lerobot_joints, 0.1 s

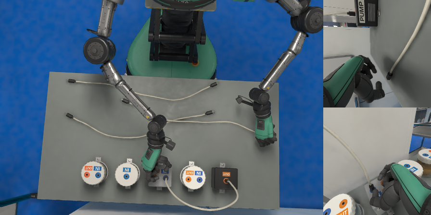R joints 72 18 -80 65 16 -52 131, 728 -38 122, 52 50 -69, 70 -71 1, 15, tips 17 26 107, 17 68 108, 6 44 73, -10 40 66, -22 40 58. L joints 36 61 -54 100 3 -58 23, 554 402 44, 23 69 -68, -95 31 0, 14, tips 17 -26 106, 17 -67 108, 6 -43 74, -10 -40 66, -22 -39 60. Torso joints 282. Base. Camera 677 -68 1474, -15 1 -99, -5 100 2
{"right_j1.pos": 71.9, "right_j2.pos": 17.9, "right_j3.pos": -80.1, "right_j4.pos": 64.7, "right_j5.pos": 16.0, "right_j6.pos": -51.5, "right_j7.pos": 130.5, "right_grip.pos": 16, "right_thumb_x.pos": 16.9, "right_thumb_y.pos": 25.9, "right_thumb_z.pos": 106.8, "right_index_x.pos": 17.1, "right_index_y.pos": 68.4, "right_index_z.pos": 107.7, "right_middle_x.pos": 6.1, "right_middle_y.pos": 43.9, "right_middle_z.pos": 73.0, "right_ring_x.pos": -10.1, "right_ring_y.pos": 40.0, "right_ring_z.pos": 65.5, "right_little_x.pos": -21.7, "right_little_y.pos": 40.0, "right_little_z.pos": 58.0, "left_j1.pos": 36.4, "left_j2.pos": 60.8, "left_j3.pos": -53.8, "left_j4.pos": 100.3, "left_j5.pos": 3.4, "left_j6.pos": -57.9, "left_j7.pos": 23.1, "left_grip.pos": 14, "left_thumb_x.pos": 17.5, "left_thumb_y.pos": -26.5, "left_thumb_z.pos": 106.4, "left_index_x.pos": 17.2, "left_index_y.pos": -67.4, "left_index_z.pos": 107.7, "left_middle_x.pos": 6.3, "left_middle_y.pos": -43.2, "left_middle_z.pos": 74.4, "left_ring_x.pos": -10.1, "left_ring_y.pos": -40.5, "left_ring_z.pos": 66.2, "left_little_x.pos": -21.5, "left_little_y.pos": -39.1, "left_little_z.pos": 59.7, "t1.pos": 282.0, "forward.pos": 0.0, "left.pos": 0.0, "turn_left.pos": 0.0}

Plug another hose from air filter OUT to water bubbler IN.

{"right_j1.pos": 71.4, "right_j2.pos": 20.9, "right_j3.pos": -79.6, "right_j4.pos": 69.2, "right_j5.pos": 16.0, "right_j6.pos": -52.9, "right_j7.pos": 130.6, "right_grip.pos": 15, "right_thumb_x.pos": 16.8, "right_thumb_y.pos": 25.9, "right_thumb_z.pos": 106.8, "right_index_x.pos": 17.1, "right_index_y.pos": 67.3, "right_index_z.pos": 107.7, "right_middle_x.pos": 6.0, "right_middle_y.pos": 43.2, "right_middle_z.pos": 74.5, "right_ring_x.pos": -10.0, "right_ring_y.pos": 39.9, "right_ring_z.pos": 66.4, "right_little_x.pos": -21.5, "right_little_y.pos": 40.1, "right_little_z.pos": 58.6, "left_j1.pos": 36.3, "left_j2.pos": 60.8, "left_j3.pos": -53.8, "left_j4.pos": 100.1, "left_j5.pos": 3.4, "left_j6.pos": -57.8, "left_j7.pos": 23.1, "left_grip.pos": 15, "left_thumb_x.pos": 17.6, "left_thumb_y.pos": -26.4, "left_thumb_z.pos": 106.5, "left_index_x.pos": 17.5, "left_index_y.pos": -67.5, "left_index_z.pos": 108.3, "left_middle_x.pos": 6.3, "left_middle_y.pos": -43.3, "left_middle_z.pos": 73.9, "left_ring_x.pos": -10.1, "left_ring_y.pos": -40.6, "left_ring_z.pos": 66.2, "left_little_x.pos": -21.3, "left_little_y.pos": -39.2, "left_little_z.pos": 59.8, "t1.pos": 282.1, "forward.pos": 0.0, "left.pos": 0.1, "turn_left.pos": 0.0}
